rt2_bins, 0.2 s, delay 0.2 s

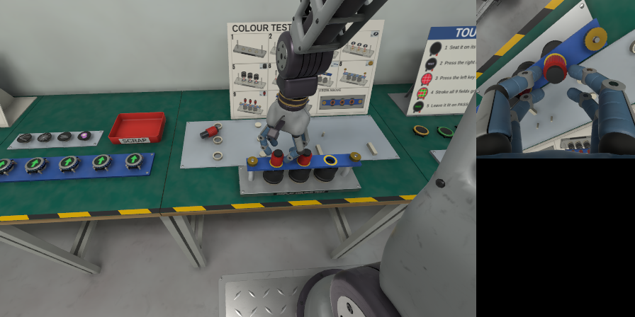R 664 47 122, 0 0 -100, 57 82 0, 34, tips 18 -25 147, 18 25 147, -18 25 146, -18 -25 146. Base. Head -4 51. Camera 298 185 546, 63 -4 -78, -7 -100 0

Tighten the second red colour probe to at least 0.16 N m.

0 127 133 128 128 130 221 186 128 128 128 128 128 128 128 128 128 128 128 128 128 128 128 128 128
